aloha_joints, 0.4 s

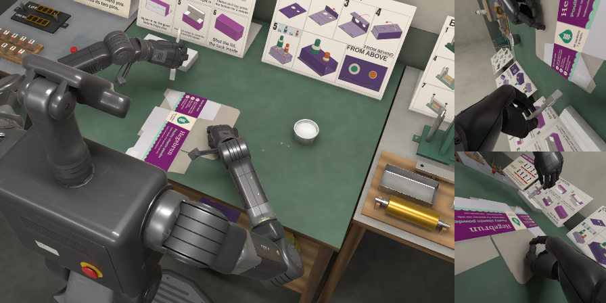R joints 24 26 -44 104 27 -53 15, 466 -45 794, 13 17 -98, 81 54 20, 0, tips 32 78 95, 29 110 121, 5 40 64, -10 38 59, -22 37 54. L joints 53 40 -53 91 54 -39 -69, 639 176 944, 85 15 -51, -8 98 16, 8, tips 16 -34 124, 21 -58 125, 4 -57 125, -13 -53 122, -28 -54 109. Torso joints 311. Base. Camera -319 -427 1976, 54 24 -81, 42 -91 1
[0.925, 0.703, -0.931, 1.583, 0.940, -0.686, -1.211, 0.09, 0.016, -0.034, 0.124, 0.021, -0.058, 0.125, 0.004, -0.057, 0.125, -0.013, -0.053, 0.122, -0.028, -0.054, 0.109, 0.424, 0.459, -0.765, 1.813, 0.467, -0.922, 0.271, 0.00, 0.032, 0.078, 0.095, 0.029, 0.110, 0.121, 0.005, 0.040, 0.064, -0.010, 0.038, 0.059, -0.022, 0.037, 0.054, 0.311, 0.000, 0.000, 0.000]

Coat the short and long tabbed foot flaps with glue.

[0.916, 0.779, -1.016, 1.668, 0.992, -0.544, -1.498, 0.00, 0.015, -0.046, 0.120, 0.020, -0.051, 0.122, 0.004, -0.052, 0.123, -0.013, -0.052, 0.121, -0.028, -0.055, 0.109, 0.427, 0.457, -0.768, 1.807, 0.468, -0.931, 0.270, 0.00, 0.033, 0.078, 0.095, 0.027, 0.103, 0.124, 0.005, 0.040, 0.064, -0.010, 0.038, 0.059, -0.022, 0.037, 0.054, 0.311, 0.000, 0.000, 0.000]
